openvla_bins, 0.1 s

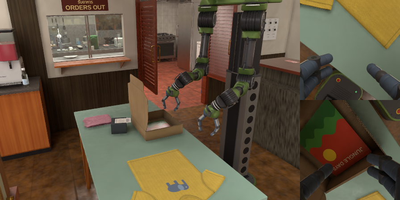R 142 55 1692, -12 95 29, 97 18 -18, 55, tips 0 -37 146, 12 35 147, -12 36 146. L 326 176 1378, -19 95 23, -84 -28 46, 56, tips 0 37 145, 12 -36 146, -12 -36 146. Base. Camera 805, -2 -94 -34

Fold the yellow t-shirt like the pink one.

131 129 125 129 121 125 112 128 128 128 128 128 128 128 128 128 128 129 125 131 117 122 112 128 128 128 128 128 128 128 128 128 128 128 128
